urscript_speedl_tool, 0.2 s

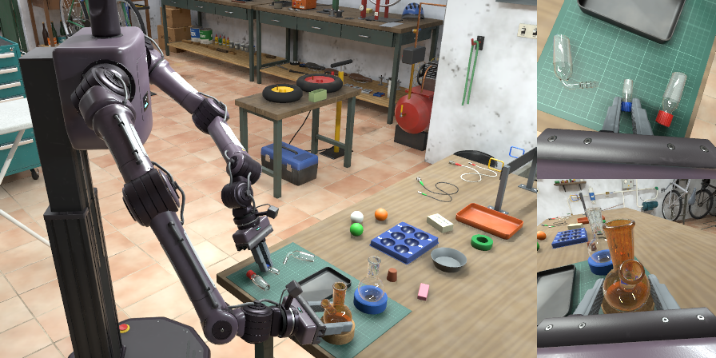R 154 788 906, 88 26 39, 41 0 -91, 63. L -9 820 1147, 36 91 -23, -54 0 -84, 15. Camera 836, 0 44 90, 100 0 0

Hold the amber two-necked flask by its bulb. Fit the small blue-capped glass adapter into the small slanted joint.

speedl(in_tool([0.110, -0.010, -0.034, 0.00, 0.00, 0.00]), a=5) # right
rq_move(133) # right
speedl(in_tool([0.042, 0.011, -0.090, -0.24, -0.06, -0.65]), a=5) # left
rq_move(255) # left
